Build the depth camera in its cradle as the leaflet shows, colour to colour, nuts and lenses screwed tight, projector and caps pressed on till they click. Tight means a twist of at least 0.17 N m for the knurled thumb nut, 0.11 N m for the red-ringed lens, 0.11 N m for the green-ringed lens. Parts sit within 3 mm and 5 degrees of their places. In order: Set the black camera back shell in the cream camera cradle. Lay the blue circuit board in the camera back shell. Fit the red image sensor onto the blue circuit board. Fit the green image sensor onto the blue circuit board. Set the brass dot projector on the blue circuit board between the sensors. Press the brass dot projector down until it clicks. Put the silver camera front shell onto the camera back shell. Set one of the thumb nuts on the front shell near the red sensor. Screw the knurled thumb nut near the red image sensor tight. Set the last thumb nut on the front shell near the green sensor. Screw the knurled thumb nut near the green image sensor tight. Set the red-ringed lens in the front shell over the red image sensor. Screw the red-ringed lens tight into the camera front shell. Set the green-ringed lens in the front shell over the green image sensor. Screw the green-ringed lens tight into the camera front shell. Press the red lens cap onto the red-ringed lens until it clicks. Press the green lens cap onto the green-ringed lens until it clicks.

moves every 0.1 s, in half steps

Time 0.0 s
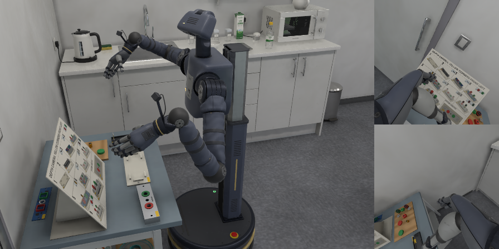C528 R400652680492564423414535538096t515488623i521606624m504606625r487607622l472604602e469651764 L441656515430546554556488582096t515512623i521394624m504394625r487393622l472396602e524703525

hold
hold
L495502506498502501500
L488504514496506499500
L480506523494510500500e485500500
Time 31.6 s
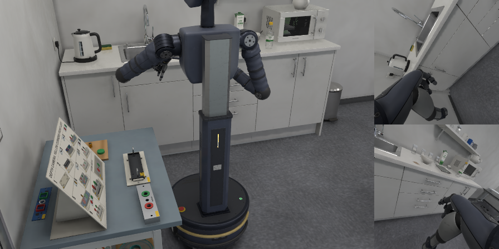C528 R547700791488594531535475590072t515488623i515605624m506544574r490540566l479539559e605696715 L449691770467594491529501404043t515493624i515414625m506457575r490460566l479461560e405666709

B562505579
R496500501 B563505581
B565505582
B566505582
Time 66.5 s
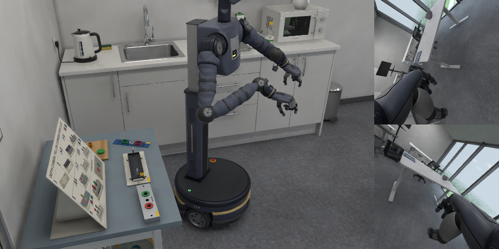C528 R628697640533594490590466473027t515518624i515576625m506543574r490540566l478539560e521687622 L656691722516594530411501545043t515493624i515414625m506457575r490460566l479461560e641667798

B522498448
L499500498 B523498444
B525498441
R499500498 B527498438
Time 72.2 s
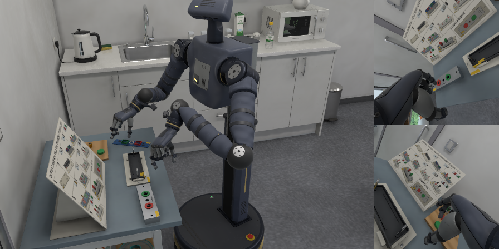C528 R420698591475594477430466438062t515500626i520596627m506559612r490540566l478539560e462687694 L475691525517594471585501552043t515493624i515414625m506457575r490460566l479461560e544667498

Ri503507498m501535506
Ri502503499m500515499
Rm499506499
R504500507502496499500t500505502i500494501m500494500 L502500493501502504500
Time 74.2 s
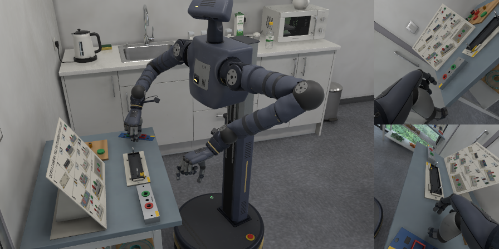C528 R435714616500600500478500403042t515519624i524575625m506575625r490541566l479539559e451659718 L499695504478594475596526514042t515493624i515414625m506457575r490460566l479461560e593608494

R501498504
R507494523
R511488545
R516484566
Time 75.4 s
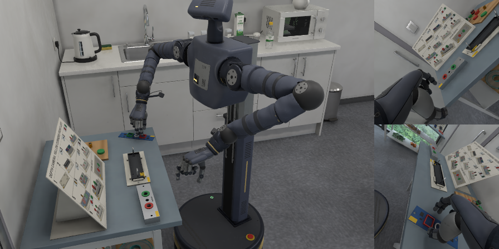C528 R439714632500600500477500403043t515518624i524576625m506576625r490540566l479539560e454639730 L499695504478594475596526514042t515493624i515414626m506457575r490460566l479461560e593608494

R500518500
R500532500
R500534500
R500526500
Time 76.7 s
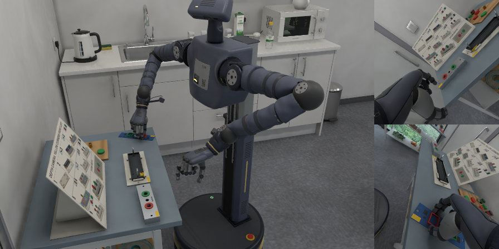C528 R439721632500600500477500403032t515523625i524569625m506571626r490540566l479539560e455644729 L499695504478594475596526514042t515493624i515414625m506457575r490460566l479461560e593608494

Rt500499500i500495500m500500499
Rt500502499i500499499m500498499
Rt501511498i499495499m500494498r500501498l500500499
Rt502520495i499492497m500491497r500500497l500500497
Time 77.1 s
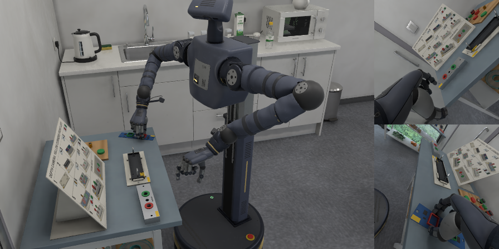C528 R439721632500600500477500403031t515522625i523567625m506570625r490540565l479539559e455644729 L499695504478594475596526514042t515493624i515414625m506457575r490460566l479461560e593608494

Rt502525493i499489497m499488496r500500497
Rr500500497l501500497
Rr500500497
R500502500t503525493r500500497l501501498
Rr500500497l500500498
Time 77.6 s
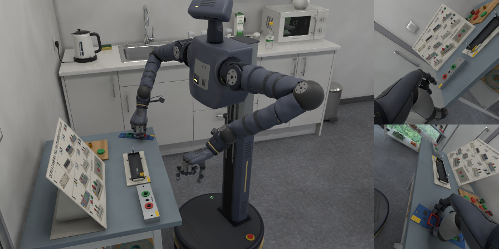C528 R439721632500600500477500403030t514523625i524567625m506570625r490540561l479540555e455644729 L499695504478594475596526514042t515493624i515414625m506457575r490460566l479461560e593608494

hold
R499486498r500501497l500500498
R501462496500502500500
R500438479500508500500t503522493i498488497m500490497l500501498
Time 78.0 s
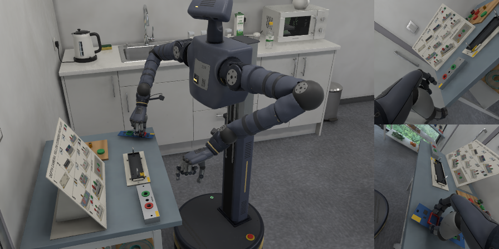C528 R439716631500600500475500403025t514526624i524566625m506567624r490541558l479540553e455642730 L499695504478594475596526514042t515493624i515414625m506457575r490460566l479461560e593608494

R501422456500518500500r500501499
R501422433500528500500t502522493l500501499
R500430418500534500500r499501499l500501499
R500450408500538500500
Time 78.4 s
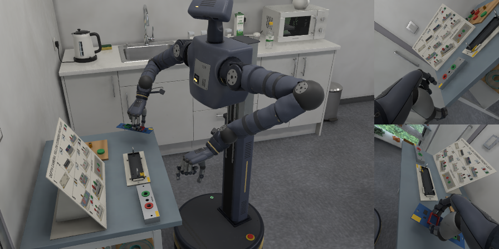C528 R439700617500600500455500411025t515526624i523566625m506567625r490542557l478541551e453656722 L499694504478594475596526514042t515493624i515414625m506457575r490460566l479461560e593608494

R500472398502542499500
R501488391502546499500r500502499
R502494389500546500500
R504498390501546502500
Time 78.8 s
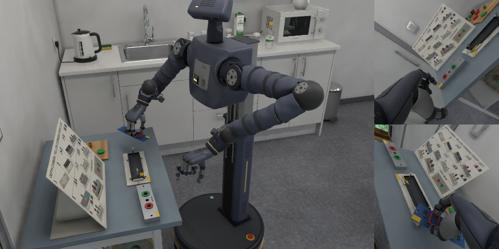C528 R439698594501600500428500430025t514526624i523566625m506567625r490543556l478541551e450682689 L499695504478594475596526514042t515493624i515414625m506457575r490460566l479461560e593608494

R504500390501546502500
R503502391501544502500e510524345
R503506391501544502500e515508356
R501512393500544500500e524500365
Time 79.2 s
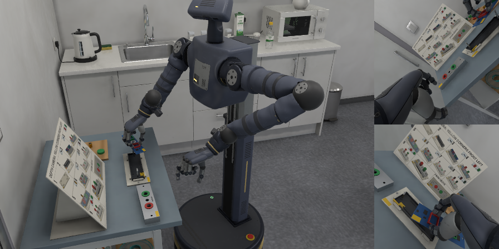C528 R440698570500600500409500458025t514526624i523566625m506567625r490543556l478541551e452688655 L499695504478594475596526514042t515493624i515414625m506457575r490460566l479461560e593608494

R502520397500542500500e535494379
R503526420501534502500e531492409
R501530449501522502500
R501526477500510500500
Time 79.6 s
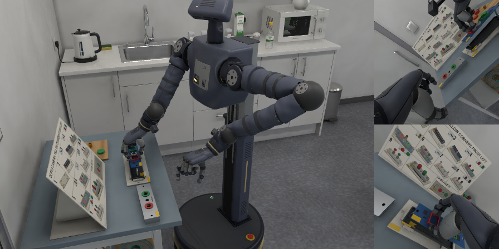C528 R440703556500600501402500478025t514526624i523566625m506567625r490543556l478541551e459687635 L499695504478594476596526514042t515493624i515414625m506457575r490460566l479461560e593608494

R500512494
hold
R500500500498500501500
R500500500
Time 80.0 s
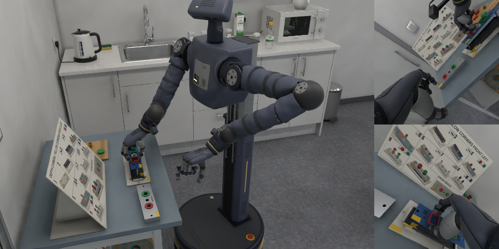C528 R440705554500600500402500479025t514526624i523566625m506567625r490543556l478541551e460687635 L499695504478594475596526514042t515493624i515414625m506457575r490460566l479461560e593608494

hold
R501502502
R502504501501500502500
R502504499
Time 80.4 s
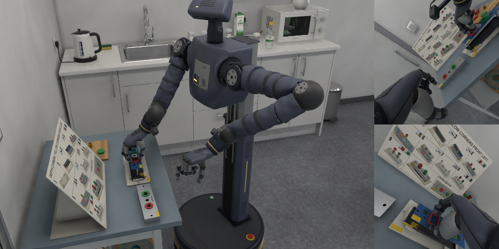C528 R441705555499600500402499479025t514526624i523566625m506567625r490543556l478541551e460687635 L499695504478594475596526514042t515493624i515414625m506457575r490460566l479461560e593608494

R500504500
hold
R500502500
hold
R502502499
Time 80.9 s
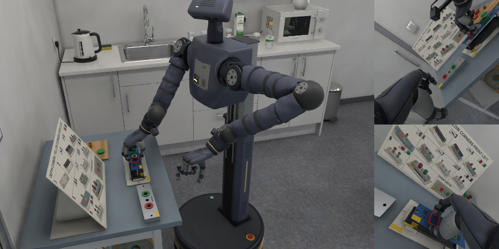C528 R441706554499600500402499479025t514526624i523566625m506567625r490543556l478541551e460688635 L499695504478594475596526514042t515493624i515414625m506457575r490460566l479461560e593608494

hold
R501502502
R499500502
hold
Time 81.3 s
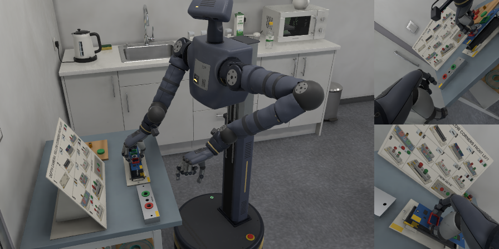C528 R441706555499600500402499479025t514526624i523566625m506567625r490543556l478541551e460688635 L499695504478594475596526514042t515493624i515414625m506457575r490460566l479461560e593608494

R498500501
hold
R500502500
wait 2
R500502500
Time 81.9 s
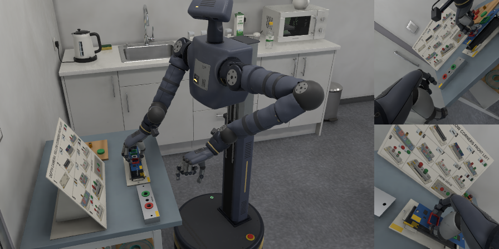C528 R441707555499600500402499479025t514526624i523566625m506567625r490543556l478541551e460688635 L499695504478594475596526514042t515493624i515414625m506457575r490460566l479461560e593608494

R500514500
R500530500
R500538500
R500536500
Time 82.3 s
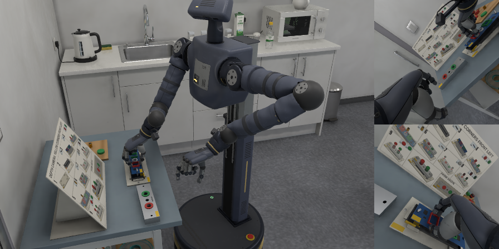C528 R441712555499600500402499480025t514526624i523566625m506567625r490543556l478541551e461689637 L499695504478594475596526514042t515493624i515414625m506457575r490460566l479461560e593608494

R500526500
R500516500
R501508502
hold
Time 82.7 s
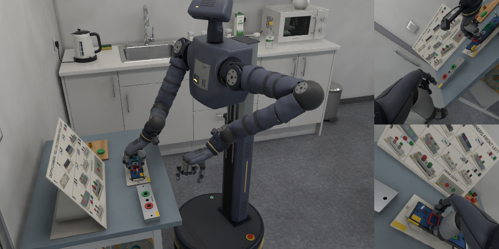C528 R441716555499600500402499480025t514526624i523566625m506567625r490543556l478541551e462690638 L499695504478594475596526514042t515493624i515414625m506457575r490460566l479461560e593608494

R500500500
hold
Rt501516495i499491497m500492497
Rt500506499i500497499m500497499
Rt500499500i500501500m500501500
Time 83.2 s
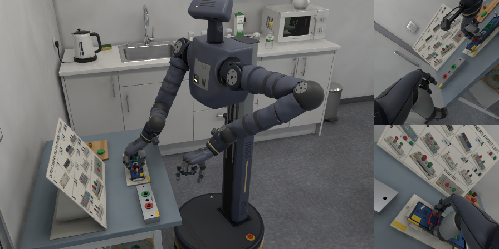C528 R441716555499600500402499479026t514525624i524566625m506567625r490543556l478541551e462690638 L499695504478594475596526514042t515493624i515414625m506457575r490460566l479461560e593608494

Rt500498500i500503500m500502500
Rt500497500i500504500m500504500
Rt500496500i500504500m500504500
Rt500494500i500507500m500505500r500498504l500500503
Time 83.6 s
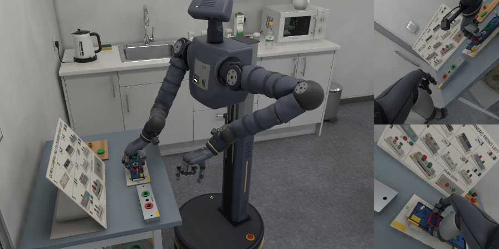C528 R441716555499600500402499479033t514523624i523570625m506571625r490543556l478541551e462690638 L499695504478594475596526514042t515493624i515414625m506457575r490460566l479461560e593608494

Rt501494500i500507500r500499503l500499503
Rt501493500i500503500r500498507l501498506
Rr500499504l500499504
Rt500498500r500500504l500500503
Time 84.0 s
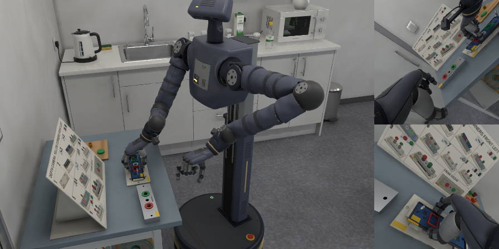C528 R441716555499600500402499479043t515517624i523575625m506574625r490541562l478540557e462690638 L499695504478594475596526514042t515493624i515414626m506457575r490460566l479461560e593608494

Rt500502500r500500502l500500502
R500498500r500500502
hold
R500496500r500500502l501500501
R500484500r500499501
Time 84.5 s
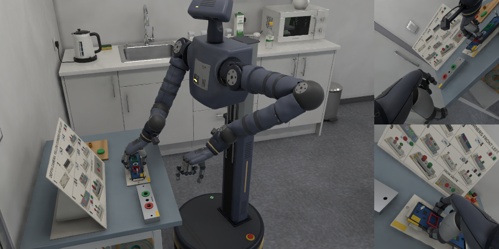C528 R441715555499600500402499479041t515519624i523575625m506574625r490541565l479540559e462690638 L499695504478594475596526514042t515493624i515414625m506457575r490460566l479461560e593608494

R500470500r500499501
R500466500
R500470500e489490491
R501482502
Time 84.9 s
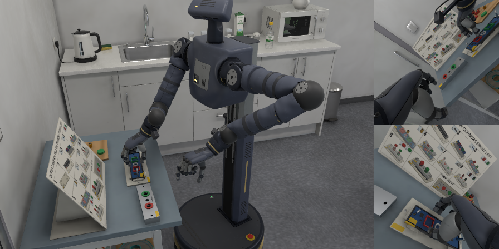C528 R441709554499600500402499479040t515519624i523575625m506574625r490540566l479540559e461688636 L499695504478594475596526514042t515493624i515414625m506457575r490460566l479461560e593608494

Rl500499501
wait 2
Rt500500501i500501501
Rt500493502i499509502m499492497
Rt500482501i496520501m498478480
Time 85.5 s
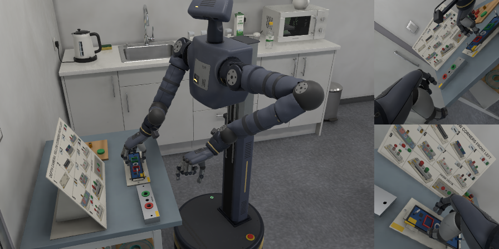C528 R441709555499600500402499479045t515515625i523580627m506569623r490540566l479539560e461688636 L499695504478594475596526514042t515493624i515414625m506457575r490460566l479461560e593608494

Rt500475499i493525498m499471461
Rt500476497i494520497m501480456
Ri495512497m501493472
Rm501498490
